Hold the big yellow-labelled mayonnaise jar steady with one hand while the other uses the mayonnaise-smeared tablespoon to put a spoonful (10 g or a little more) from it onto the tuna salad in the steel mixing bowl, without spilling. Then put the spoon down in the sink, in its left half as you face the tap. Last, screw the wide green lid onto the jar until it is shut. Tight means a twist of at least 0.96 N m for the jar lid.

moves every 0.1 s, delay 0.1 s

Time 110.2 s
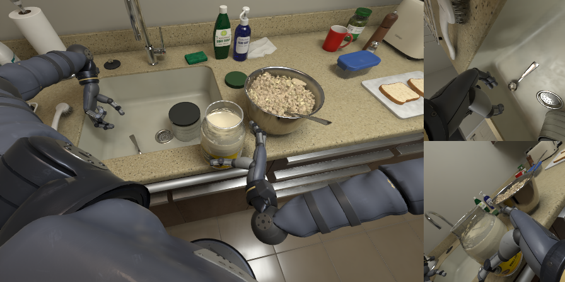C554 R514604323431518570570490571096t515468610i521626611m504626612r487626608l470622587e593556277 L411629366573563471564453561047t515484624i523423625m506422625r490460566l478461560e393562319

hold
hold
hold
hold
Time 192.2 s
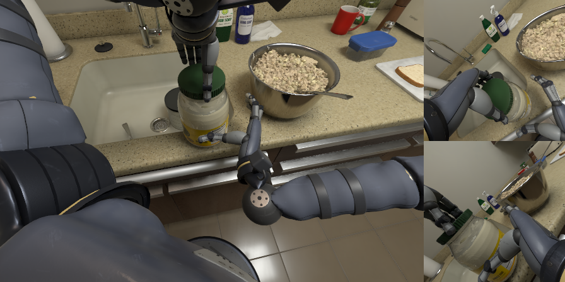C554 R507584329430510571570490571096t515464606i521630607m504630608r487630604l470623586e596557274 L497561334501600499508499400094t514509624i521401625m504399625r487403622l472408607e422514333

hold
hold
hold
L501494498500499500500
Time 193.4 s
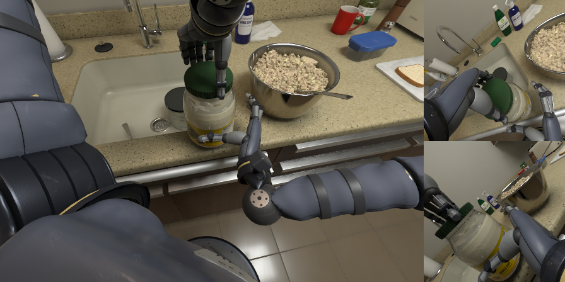C554 R507584329430510571570490571096t515464606i521630607m504630608r487630604l470623586e596557274 L502559333501600500533499406094t514509624i521402625m504399625r488403622l472408607e432501330

L507495496500487501500e520483491
L506495497500489500500e516490495
L504496497500493500500e511495498
L502499498500496500500e507497499
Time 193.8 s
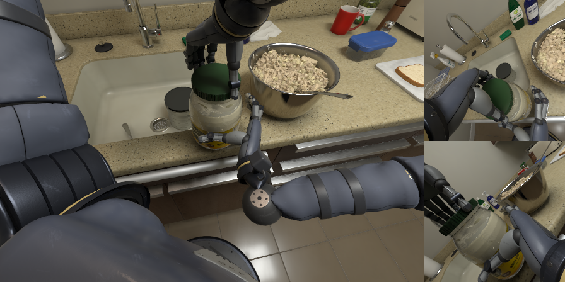C554 R507584329430510571570490571096t515464606i521630607m504630608r487630604l470623586e596557274 L505559332501600500551499414094t514509624i522402625m504399625r488403622l472408607e441495327

L501501498e504499500
Rt501503503i500495504m500495504r500496504l502495505 L500502498e502501501
Rt501511509i500487510m500488510r500489510l502488511 L499502498e501501500
Rt500512510i500487510m500488510r500489509l502488511 L499501499e501501500
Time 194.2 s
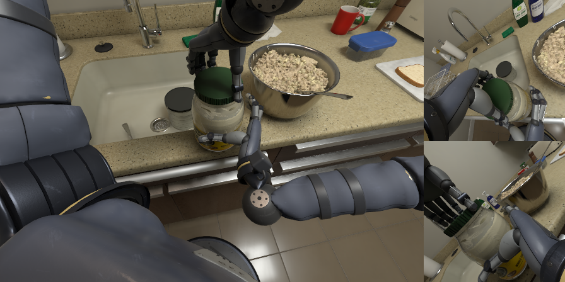C554 R507584329430510571570490571096t515464607i521629608m504630609r487630605l470621588e596557274 L506561331501600500554499416094t514509624i522402625m504399625r488403622l472408607e443494327

Rt500503504i500487509m500488509r500488509l500488509 L500501499e502501501
Rt501494495i500488508m500487508r500487508l499493505 L500502498e503501501
Ri500488507m500487507r500488507 L499502498e502500499
Rt500502500i500499500m500499499r500495503l499503498
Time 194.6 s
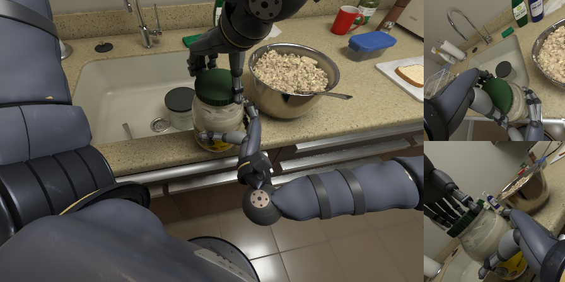C554 R507584329430510571570490571096t515470613i521614620m504614621r487615617l472604602e596557274 L506562332501600500554500416094t515509624i522401625m504399625r488403621l472408607e444495328

Rt500515509i499493501m500500498l500504497 L499502497
Rt500526513i499487502m500498498 Lt500458502i499526501r501507501
Rt502533512i499481504m500492501
Rt502529508i499483503
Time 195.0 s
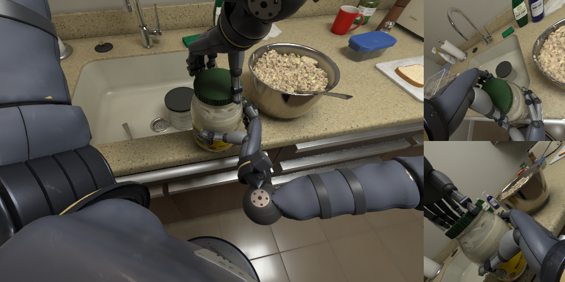C554 R507584329430510571570490570096t515478617i521610622m504610622r487610620l472604602e596557274 L505562332501600500554500416094t514509624i522401625m504399625r488402621l472408607e443495327

Rt501533506i499477506m500489503r500495502l499499501
Rt501537505i499475507m500487504r500493502l499498502
Rt501537505m500486504r500493501
Rt500537504i499473508m500484504r501495501l500497501
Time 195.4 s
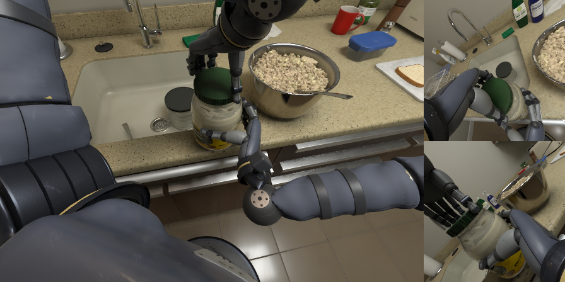C554 R507584329430511571570490571096t516483621i521610621m504609623r487608621l472603603e596557274 L505562332501600501554500416093t514508624i522401625m504398625r488402621l472408607e443495327

Rt500539503i499472507m500483502r501493502l500497501
Ri499471507m500483502r501492502l500497502
hold
Rt500538503m500483501r500494501
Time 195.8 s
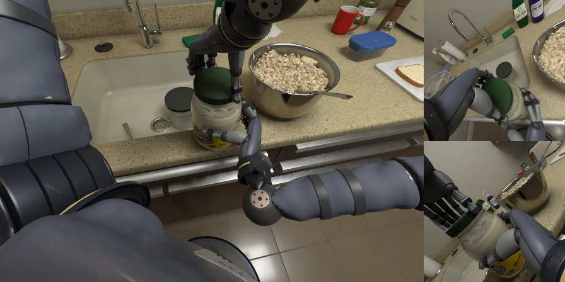C554 R507584329430510571570489571096t516484621i521610622m504608625r487605621l472599605e596557274 L505562332501600501554501416093t515508624i522400625m504398625r488402621l472408607e444494327

Rt500537503i499472506
Rt500535504i499473506m500484501
Rt500534505i500473505m500482501r500495501l500496502
Rt499525505i500478504m500485501r500496501 Lt501460502i498528501m499518500
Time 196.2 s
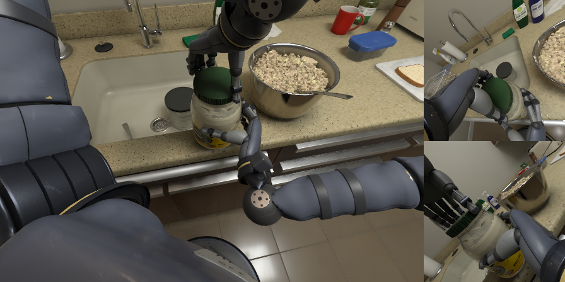C554 R507584329430510571570489571096t516484621i521609623m504607625r487605621l472598606e596557274 L505562332500600501554501416093t514508624i522400625m504398625r488401621l472408607e444494327

Rt499519505i500482504m500487501r500497501
Rt499528506i500479504m500485501r500496501 L501503496498501500500
Rt500533506i499477504m500484501 L501502496498505500500
Ri499476504m500484501 L501501496498509500500
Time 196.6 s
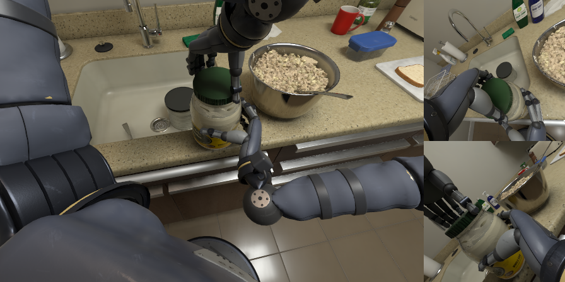C554 R507584329430510571570490571096t516481620i521607623m504606625r487604622l472595607e596557274 L505562332500600501553501415093t514508624i521400625m503398625r488402621l472408607e444494327

Rt499533506i500477504 L501501497498511499500
Rt499532506i500477504 L501501497498512499500
Rt499531506 L501501496498513499500t494460501i501528501
L502501496499514500500t490461501m502517500
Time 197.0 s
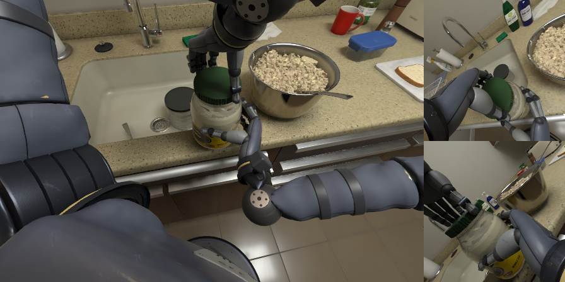C554 R508584329431510572571490570096t517482621i521607623m504606625r487604622l472594607e596557274 L505562332500600501542501409093t521508625i519400625m502399625r487404622l472408607e440496328

Ri500478504 L502501496499514500500t487461501i502530501r503506501
Rt499526505i500480504m500486501 L502501496498514499500t485462500m503517500
Rt499525505 L501502496498512499500t483462500
L501502496498509499500t482462500
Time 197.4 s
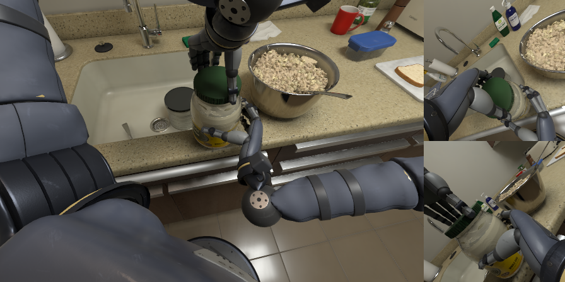C554 R508584329432510573572490569096t517484622i520606623m504605625r487603622l472594607e595557275 L505562332500600501528501404092t523506625i520399624m501399625r486403622l472408607e436498329

Rt498519504i500483504m500488501r500499500 L502501495498508500500t480462500r504506500
Rt498514504i500486504m500490501 L503501495499509500500t479462499m504518500
Rt498510503i500488503m500491501 L502502495498509499500
Rt498508502i501489503m500492501 L501502495498509499500t480462499m504519500r505508501
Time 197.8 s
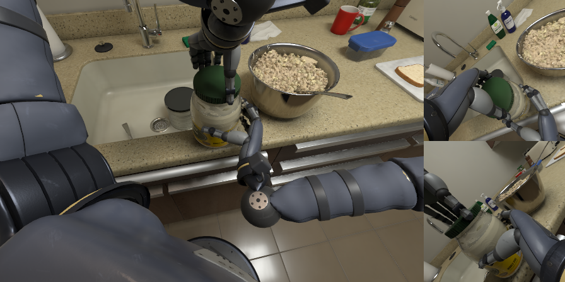C554 R508584328433510573573490568096t517484622i520606623m504605624r487603622l472594607e595558275 L505562332500600501522501402092t521506625i520399624m501398625r486403622l472408607e435499329

Rt499509502i501488503m500492501 L501502495498509500500
L501502495498509500500
Rt499510503 L501502495498509500500
Rm500491502 L501502495498510500500
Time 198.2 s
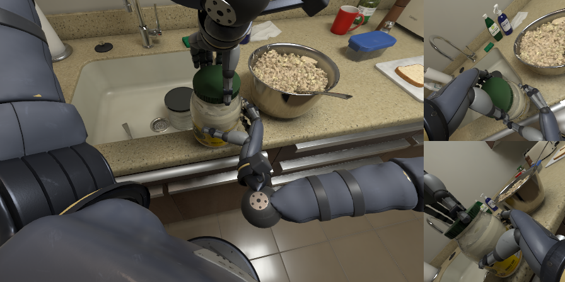C554 R509584328433510574573490568096t517484622i521606623m504605624r487602622l472594607e595558275 L505562332500600502517502401093t518506625i521398624m502398625r487402622l472408607e433500329

L501502495497510499500
Rt499509503 L501501495497510499500t484463499i501532501m504520500r505509501
Rt499506502i500490503 L501501495498513500500
Rm500493501 L501502494498516500500
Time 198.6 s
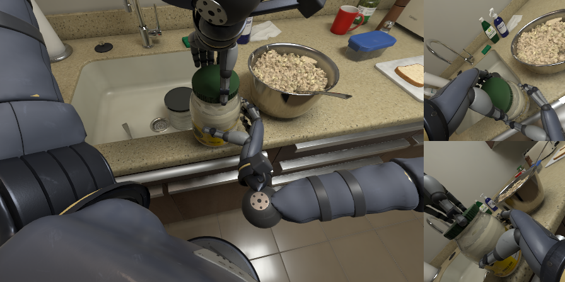C554 R509584328433510573573490568096t516485622i521606623m504604624r487602622l472594607e595557275 L505562332500600501511501401093t515506625i521399624m502397624r487401622l472408607e431502330

Rt499509502i500488502m500492501 L502501494497517500500
Rt499511503i500488502 L500501495497514500500t491462500i499529501r503508501
Rt499511503 L500501496498510500500t493462501
hold
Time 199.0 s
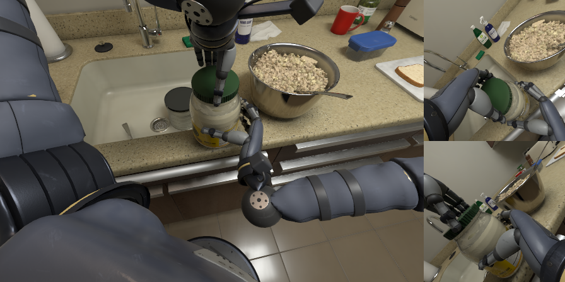C554 R508584328432510573572490568096t516483621i520605623m503603624r487602622l472594607e595557274 L505562332500600501495501400093t509507624i523400625m504398625r488400622l472408607e427505330

Lt494463501i498529501
hold
Rt499509503i501490503m501493502 Lt496463501
Rt499507503i501491503 L501501495498506500500
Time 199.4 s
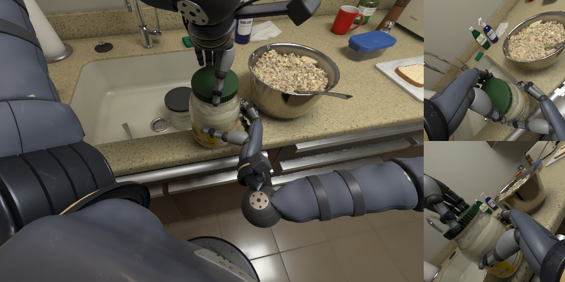C554 R508584328432510573572490568096t517483621i520604623m503603624r487602622l472594607e595558275 L505562332500600501493501400093t510507624i522400624m504398625r488401622l472408607e426505330

Rt498507502m501494501 L501501495498509500500t497463502m502519501
Rt498506502i501492502 L502501495498511500500
Rt499509503i501490502m501494501 L501501495498512500500t497463502r502508501
Rt499512504i501489502m501492501l500499500 L501501495498512499500
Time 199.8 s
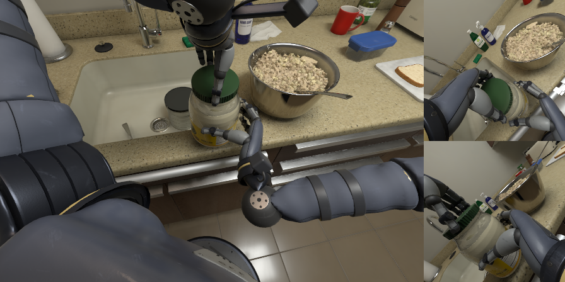C554 R508584328432510573572490568096t516483621i520604624m503602624r487602622l472594607e596557274 L505562332500600501487501401093t511507624i522400624m503398625r488401622l472408607e424507330

Rt499511503m501493501 L501501495497512499500
Rt499508502i501491502 L501502495497512500500t497463502m503519500
Rt499507502m501494501 L502502495498512500500
Rt500505502i501492502 L502501495498513500500
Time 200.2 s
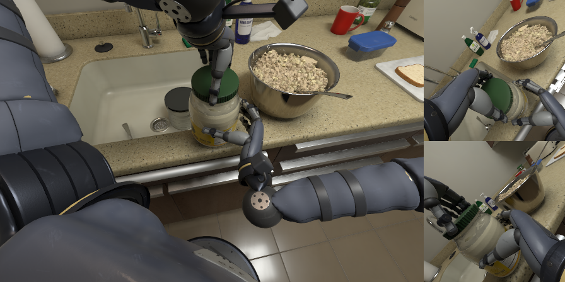C554 R509584328432510573572490568096t516485622i520603623m503601624r487602622l472593607e596557274 L505562332500600501476501403093t513507624i521400624m502398625r487402622l472408607e421510330

Rt500507503i501489502m501492502l500497501 L502502494498513500500
Rr500501500 L502502495498513500500
Ri501490502 L502502495497513500500
Rt499506502 L501502495497512500500
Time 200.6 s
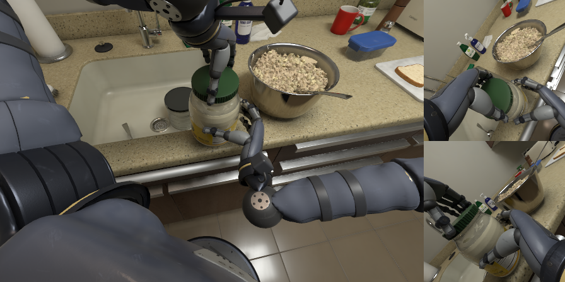C554 R509584328433510573573490568096t516485622i520603623m503600624r487602622l472591608e596557274 L505561332500600501465501406092t515507625i520401624m502399625r487402622l472408607e418513331

Lt492464501i500529501r504507501
L502502494498507500500
hold
Lt490464501
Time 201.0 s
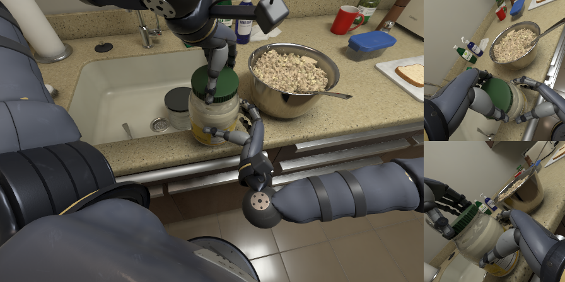C554 R509584328433511574573490568096t516486622i520602623m503599624r487603622l472590608e596558274 L505561332500600501459501409092t516507625i520401624m502399625r487402622l472408607e416515330

Rr500501500
L501506495t494480503i501516502m502510501r502504501
Lt500498500i500501500m500501500r500501500
Lt501501500i500498500m500499500r500499500l500498500
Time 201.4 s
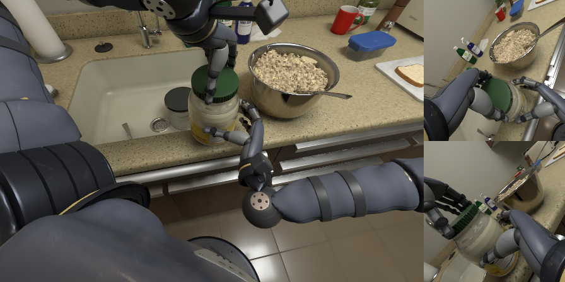C554 R509584328433511573573490568096t516486623i520602623m503599624r487604622l472590608e596558274 L505562332500600502459502409093t515508624i519401625m502399625r487402622l472408607e416515331

Rr500501500 Lt502502500i500497500m500498500r501498500
Rm500495500 L501504497498503500500t502503499i500495500m501497500r502498501l500497499
Rm500496500 Lt500506497i500492498m501493499r501493499l501494497
Lt499514494i501485493m501486494r502484493l500483489
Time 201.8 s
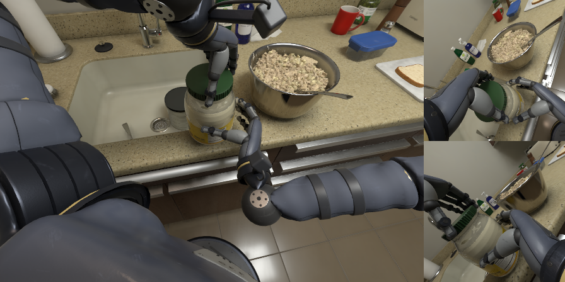C554 R508584329431511572571490570096t515487623i521600624m504598625r487605622l472590608e596557274 L505562331500600500456500410096t516510624i520398625m502396625r486397622l470403606e416516330

Lt499512494m501489494r502487494l500479485
Rt500501500i500500501m500507500l500507497 Li501492496m501493496l502485489
Rt500499500i500507500m500510500l500510496 Lt500502498l502495496
Rm500511500
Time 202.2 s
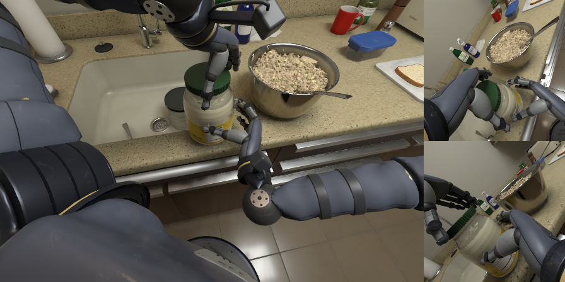C554 R508584329431511571571490570092t515491624i520599625m504597625r487605622l472592608e595557275 L505563331500600499455500411096t515522618i520384618m503384619r488383616l470385595e415516331

Ri501503499m500504500 Lr499500500
Rm500499500l500504498
Ri501499500
Ri502500500
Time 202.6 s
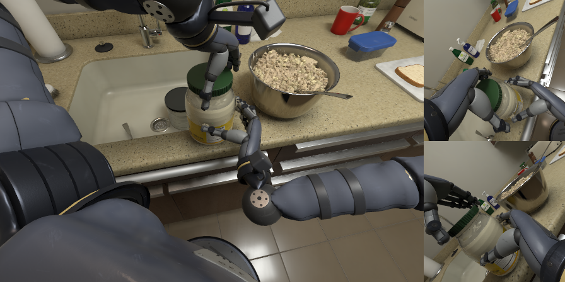C554 R507584329430510571570490570096t515489624i520605624m504606625r487605622l472601604e596557275 L505563330500600499455499411096t515522617i521383618m503383619r488382616l472386595e415516331

hold
hold
Ri501500500
R499500499t500497499i501503499m500503499r500504499l500503498 L500499500t500503499i500496497m500496497r500496497l499497497
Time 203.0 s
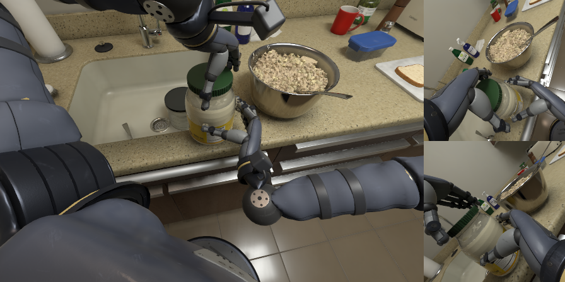C554 R507584329430510571570490570096t515489623i521605624m504605625r487605622l472603603e596557275 L505563330500600499455499411096t515522617i521383618m504383619r487382616l472386595e415516331

R500500498t500488494i501513494m500512494r501510495l500511492 L499498500t498511493i500489490m500487490r501488490l498491491
R501499496t500483491i501523486m500517490r500519488l500515489 L499497499t499513490i500489490m501487489r501490491
R504498496t501478485i500526480m500518487r500521485l498516486 L500496499t498509492i500491492r500492493
R506497495499500500500t499484488i499516486 L501495500t501504495r500496496l499496495
